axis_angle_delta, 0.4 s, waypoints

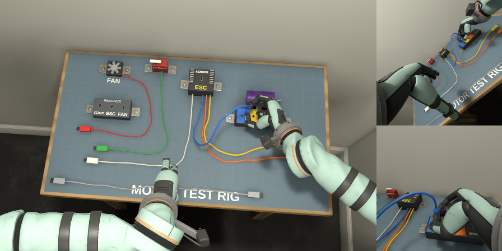R 685 -117 55, 22 71 -67, 97 -26 4, 3, tips 16 27 91, 16 47 92, 6 38 52. L 472 53 157, 0 0 -100, -100 0 0, 81, tips 13 10 103, 18 -89 104, 3 -90 105. Base. Camera 343 9 979, 31 1 -95, 3 -100 -1

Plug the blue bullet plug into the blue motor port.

right position: 0.5 0.9 -0.7; rotation: -0.92 -0.40 -0.02 2.1; gripper: 0.0; thumb: 0.1 0.8 -0.3; index: 0.1 -0.7 -0.4; middle: 0.0 0.0 0.0
left position: 0.0 0.0 0.0
base: 0.0 0.0 0.0
